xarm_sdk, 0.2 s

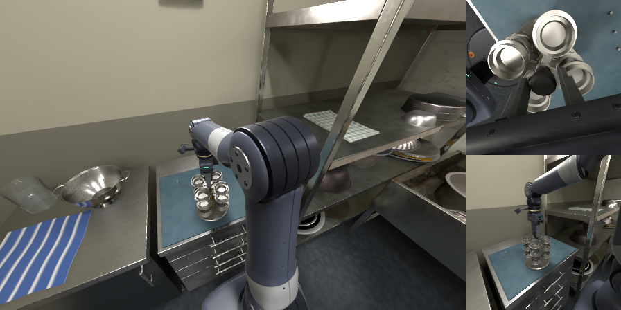R 472 45 208, -1 0 -100, 98 -19 -1, 42. Base. Camera 21 121 671, 73 -30 -61, -38 -93 0
arm.set_servo_cartesian([472.3, 44.6, 207.6, -179.5, 0.0, 78.8])
arm.set_gripper_position(321)
base.move(0.0, 0.0, 0.0)

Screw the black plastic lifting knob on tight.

arm.set_servo_cartesian([472.7, 44.3, 207.1, -179.5, 0.0, 105.8])
base.move(0.1, 0.0, 0.0)
